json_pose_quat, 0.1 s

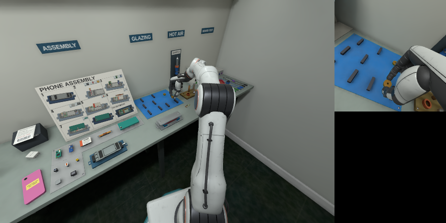R 747 -134 82, -5 20 -98, 96 27 1, 8, tips 21 46 176, 22 87 178, 10 64 91, -14 60 81, -31 59 73. Camera 23 131 581, 73 -22 -65, -29 -96 0
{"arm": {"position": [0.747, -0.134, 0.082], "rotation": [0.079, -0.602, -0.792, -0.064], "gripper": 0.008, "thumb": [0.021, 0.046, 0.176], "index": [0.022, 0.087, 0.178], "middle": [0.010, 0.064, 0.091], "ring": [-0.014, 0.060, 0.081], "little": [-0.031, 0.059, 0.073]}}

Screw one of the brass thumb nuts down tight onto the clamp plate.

{"arm": {"position": [0.706, -0.135, 0.082], "rotation": [0.090, -0.530, -0.841, -0.060], "gripper": 0.000, "thumb": [0.022, 0.055, 0.174], "index": [0.023, 0.077, 0.175], "middle": [0.009, 0.064, 0.090], "ring": [-0.015, 0.061, 0.080], "little": [-0.031, 0.059, 0.074]}}
